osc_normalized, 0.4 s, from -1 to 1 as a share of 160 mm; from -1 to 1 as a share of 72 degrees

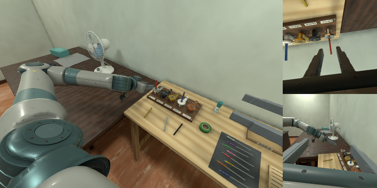R 498 -16 346, 13 99 -7, 98 -14 -13, 128. L 607 414 157, 85 0 -52, 0 100 0, 40. Camera 118 56 602, 58 49 -65, 65 -76 0

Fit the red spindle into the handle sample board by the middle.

[0.000, 0.000, 0.000, 0.000, 0.000, 0.000, -1.00, -0.004, 0.001, 0.002, 0.000, 0.000, 0.000, 0.38]
